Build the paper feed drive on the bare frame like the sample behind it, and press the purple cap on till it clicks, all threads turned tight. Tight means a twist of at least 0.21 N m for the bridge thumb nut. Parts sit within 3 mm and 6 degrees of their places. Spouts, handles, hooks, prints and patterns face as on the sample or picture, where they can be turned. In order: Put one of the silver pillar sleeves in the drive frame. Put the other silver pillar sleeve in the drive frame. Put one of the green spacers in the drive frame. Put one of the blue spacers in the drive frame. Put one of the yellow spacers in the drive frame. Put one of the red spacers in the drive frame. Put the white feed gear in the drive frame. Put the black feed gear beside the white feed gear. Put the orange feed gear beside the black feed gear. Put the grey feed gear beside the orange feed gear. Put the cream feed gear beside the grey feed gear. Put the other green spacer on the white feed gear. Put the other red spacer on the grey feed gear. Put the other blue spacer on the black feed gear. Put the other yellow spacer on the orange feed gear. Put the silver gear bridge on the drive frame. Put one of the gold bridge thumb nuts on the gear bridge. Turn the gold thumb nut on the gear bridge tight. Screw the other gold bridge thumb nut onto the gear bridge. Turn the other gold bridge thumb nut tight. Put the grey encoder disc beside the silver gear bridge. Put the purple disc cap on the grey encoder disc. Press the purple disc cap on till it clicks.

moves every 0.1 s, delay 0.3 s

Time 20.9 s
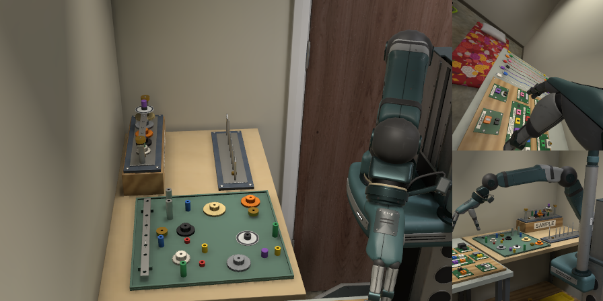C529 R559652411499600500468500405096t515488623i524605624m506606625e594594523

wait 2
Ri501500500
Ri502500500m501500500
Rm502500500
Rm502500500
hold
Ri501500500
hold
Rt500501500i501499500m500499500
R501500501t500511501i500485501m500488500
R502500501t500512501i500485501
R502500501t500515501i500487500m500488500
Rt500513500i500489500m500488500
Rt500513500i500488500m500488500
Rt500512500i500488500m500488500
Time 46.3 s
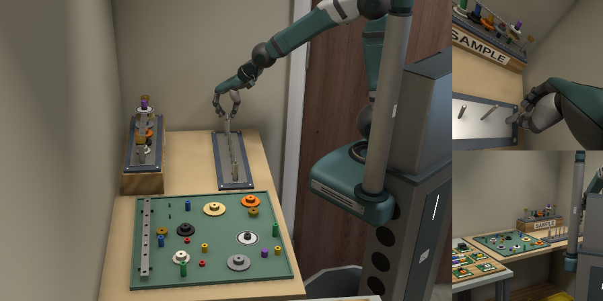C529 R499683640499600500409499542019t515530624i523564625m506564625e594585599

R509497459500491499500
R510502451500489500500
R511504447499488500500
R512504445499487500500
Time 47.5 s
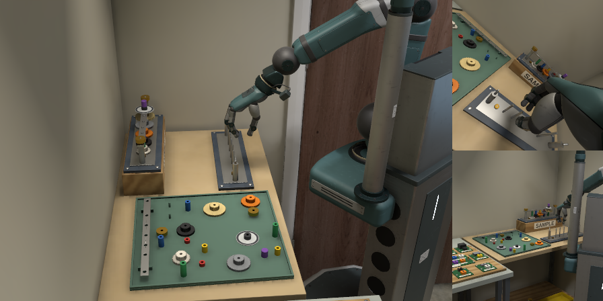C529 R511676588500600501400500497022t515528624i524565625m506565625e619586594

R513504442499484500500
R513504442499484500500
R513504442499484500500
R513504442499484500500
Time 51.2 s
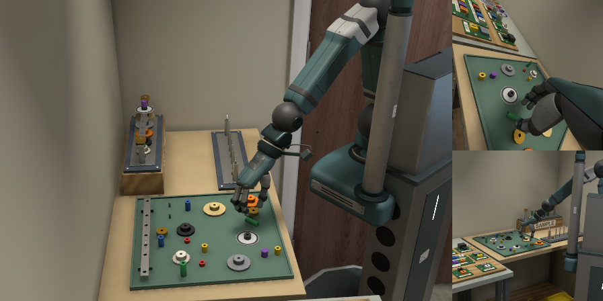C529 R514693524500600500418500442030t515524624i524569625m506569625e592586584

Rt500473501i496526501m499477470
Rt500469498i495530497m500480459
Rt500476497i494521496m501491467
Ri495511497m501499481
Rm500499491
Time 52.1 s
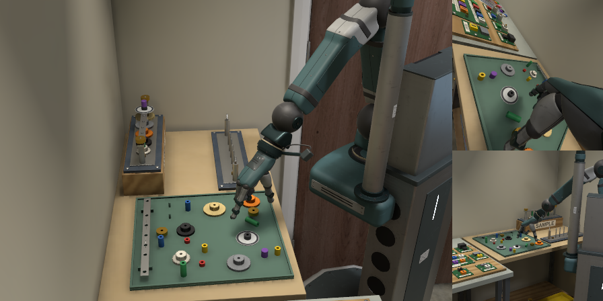C529 R514693524500600500418500442072t515488623i516606624m506545578e592586584

Rt500510500i500489500
Rt500509499i500490499
Rt500512500i500488500
Rt500512500i500488500
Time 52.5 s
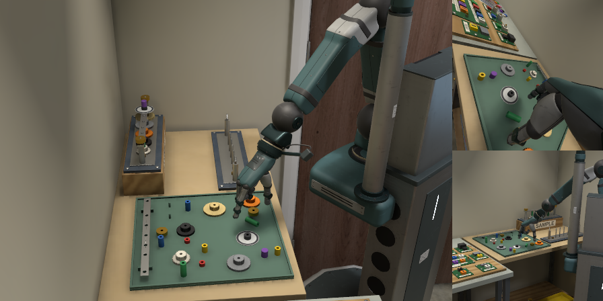C529 R514693524500600500418500442052t515502625i515595626m506544575e592586584

Rt500511500i500487500
Rt500509500i500488500
Rt500508500i500488500
Rt500508500i500495500
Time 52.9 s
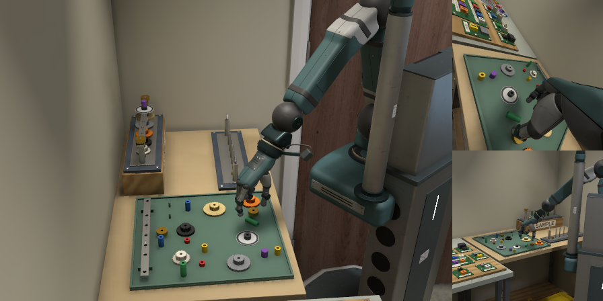C529 R514693524500600500418500442034t515514625i515582625m506544575e592586584

Rt500503500i500495500
Ri500499500
Rt500503499i500494499m500500499
Rt500501500i500499500m500501500
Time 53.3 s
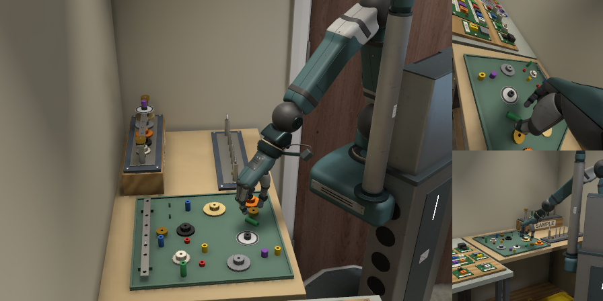C529 R514693524500600500418500442017t515524625i515568625m506543574e592586584

Rt500504499i500496499m500500499
Rt500499500i500501500m500500501
Rt500501500
hold
R500500500500499501500
R501503499502495502500
R503506498504492503500
R505508497505489505500
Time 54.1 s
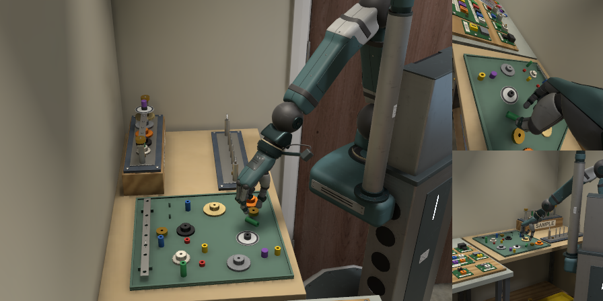C529 R514693524500600500418500442012t515527624i516566625m506543575e592586584

R505510497506487506500
R505513497506488505500
R504514497505490504500
R503513498503494503500
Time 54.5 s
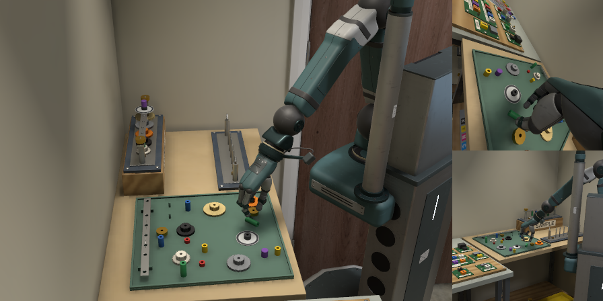C529 R515695524495600505425499434012t515528624i516566625m506543575e591586583

R502511500
R501507500
hold
hold
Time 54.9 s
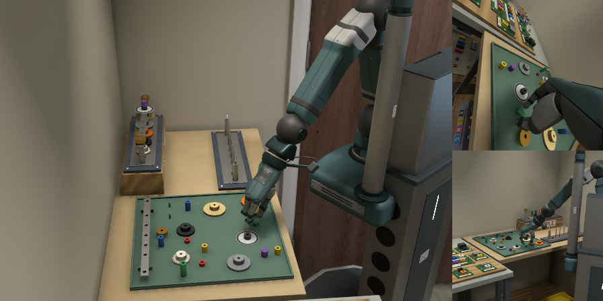C529 R516701523488599510436500424012t515528624i516566625m506543575e589587581

Rt500505500i500497500
hold
R500500500500500500500
Rt500505500i500496500
hold
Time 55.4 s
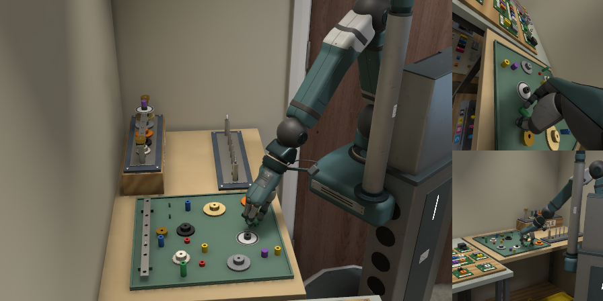C529 R517703523488599510436500423011t515528624i516566625m506543575e588588580

Rt500505500i500496500
R500500500t500505500i500495500
Rt500505500
Rt500503499i500497499m500500499
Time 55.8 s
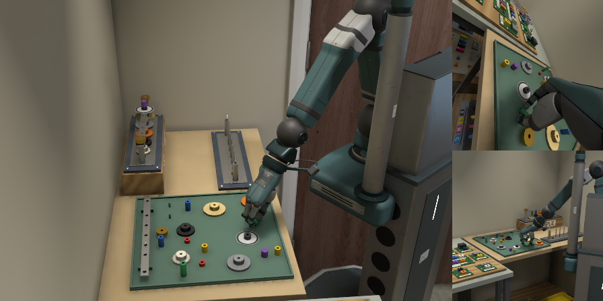C529 R517703523488599510436500423004t515534624i516562625m506543575e588588580

Rt501506498i501494498m500500497
hold
Rt501508498i501493498m500500497
Rm500500497
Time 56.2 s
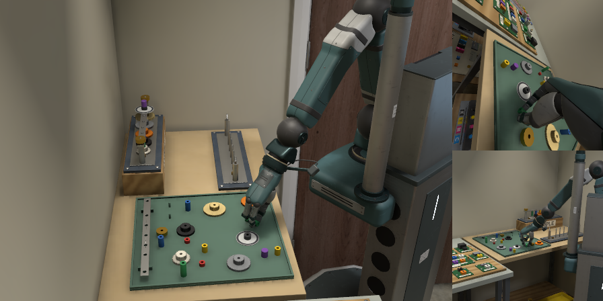C529 R517702523488599510436500423001t515536625i515560626m506543575e588588580

hold
Rm500500497
R500499500
R500496500m500500497
R500493500
R500492500
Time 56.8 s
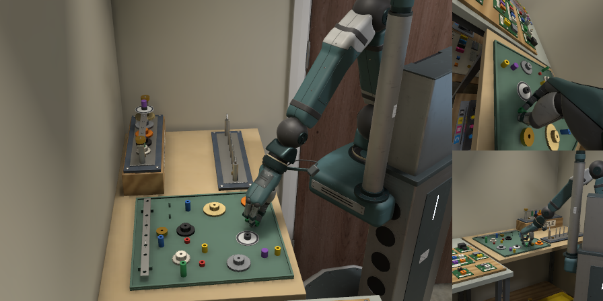C529 R517703523488599510436500423001t515536625i516560626m506544569e588588580

R500495500m500500498
R500498500
hold
hold
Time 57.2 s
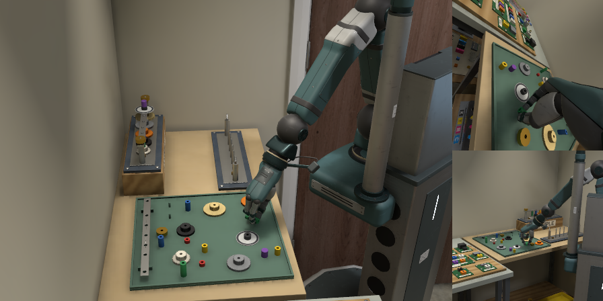C529 R516700523488599510436500423001t515536625i516560626m506544567e589587581

R500491500
R500484500499501500500
R498486498496505500500
R496492496492509499500
R494497494489512498500
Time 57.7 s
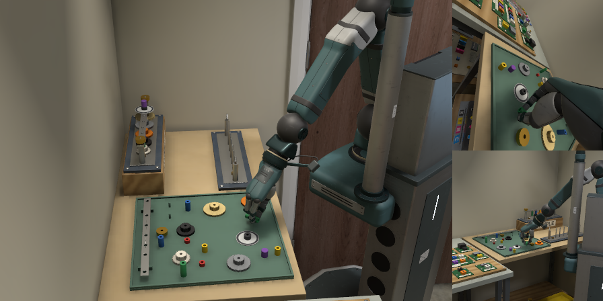C529 R516698523488599510436500423001t515536625i516560626m506544565e590587582

R494499494488513498500
R494500494487513498500
R494500494487513498500
R494500494487512498500
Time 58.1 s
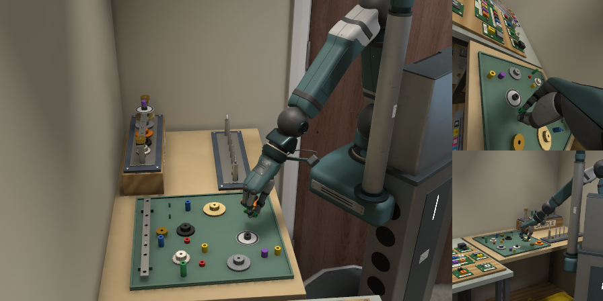C529 R515694521490599501427493432001t515536625i516560626m506544565e592586584

R494500494486512498500
R494501494486512498500
R494501494486512498500
R494501494485511497500
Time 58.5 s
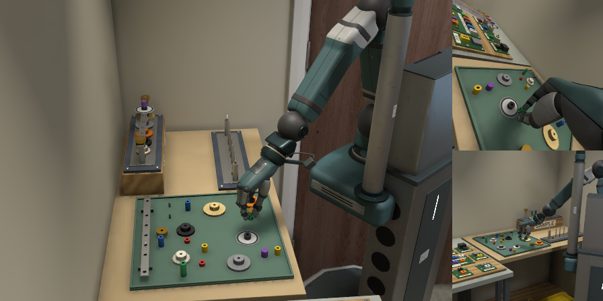C529 R513694517492598484416485449001t515536625i516560626m506544565e590587582

R494501494485511497500
R494501494485511497500
R494501494485510497500
R495501494485510497500
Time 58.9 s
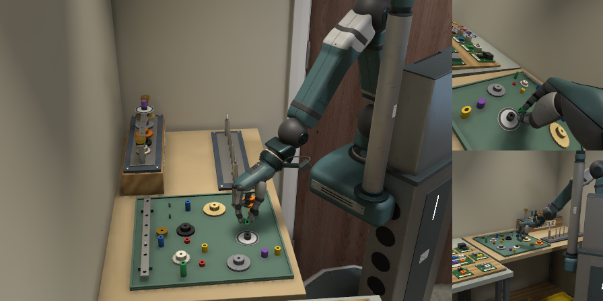C529 R510694514491593465408479468001t515536625i516560626m506544565e588588581

R495501494484509497500
R494502494484509496500
R494502494484509496500
R494501494484508496500
